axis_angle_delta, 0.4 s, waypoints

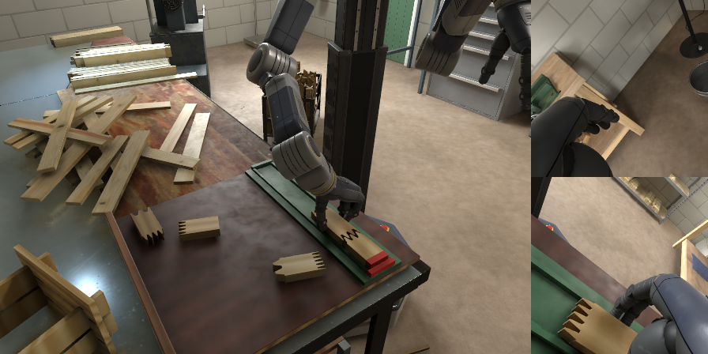R 469 -271 46, 1 1 -100, -36 93 0, 41, tips 15 16 125, 24 72 125, 6 71 126, -10 43 56, -22 42 51. L 509 12 325, 0 0 -100, -100 0 0, 96, tips 15 12 123, 21 -106 124, 4 -106 125, -13 -107 122, -28 -104 102. Base. Camera 1075 -525 599, -82 14 -56, 19 98 -3

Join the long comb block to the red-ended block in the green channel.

right position: 1.0 0.3 0.0; rotation: -0.48 -0.78 0.41 0.1; gripper: 2.6; thumb: 0.0 2.2 -0.4; index: -0.1 -1.0 -0.2; middle: 0.0 -1.1 -0.3; ring: 0.0 -0.1 0.0; little: 0.1 0.0 0.0
left position: 0.0 0.0 0.0; rotation: -0.77 -0.64 0.00 0.1
base: 0.0 0.0 0.0
